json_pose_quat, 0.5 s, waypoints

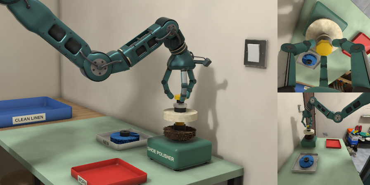R 621 146 237, 0 0 -100, -87 -50 -1, 46, tips 0 -32 153, 27 16 153, -27 16 152. Base. Camera 305 -1165 479, 13 98 -17, 99 -13 1
{"arm": {"position": [0.621, 0.146, 0.237], "rotation": [0.002, -0.866, 0.500, -0.001], "gripper": 0.046, "thumb": [0.000, -0.032, 0.153], "index": [0.027, 0.016, 0.153], "middle": [-0.027, 0.016, 0.152]}, "base": [0.000, 0.000, 0.000]}

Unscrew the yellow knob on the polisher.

{"arm": {"rotation": [0.001, -0.865, 0.503, -0.001], "gripper": 0.020, "thumb": [0.000, -0.009, 0.144], "index": [0.000, 0.000, 0.140], "middle": [-0.001, 0.001, 0.140]}, "base": [0.000, 0.000, -0.001]}
